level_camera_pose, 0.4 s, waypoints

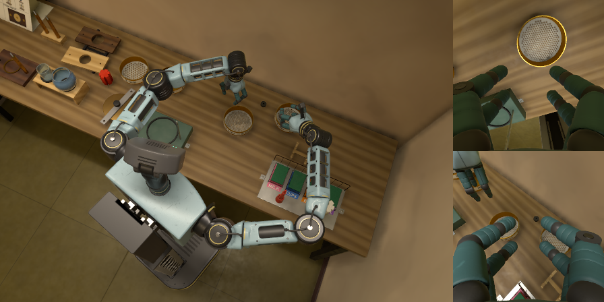R 286 1169 640, -29 58 76, 93 0 36, 30, tips 18 -23 131, 19 23 131, -19 23 131, -19 -23 131. L 76 1266 774, -1 100 -1, 67 0 -74, 50, tips 19 33 131, 19 -33 131, -19 -33 131, -19 34 131. Base. Camera 2283, 4 93 38, 100 -4 0
R571792410471558576593500536030t500500500i500500500m500500500r500500500 L519817444499600499567500426050t500500500i500500500m500500500r500500500 B500500500

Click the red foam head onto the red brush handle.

Ri500501500r500499500 B490589638
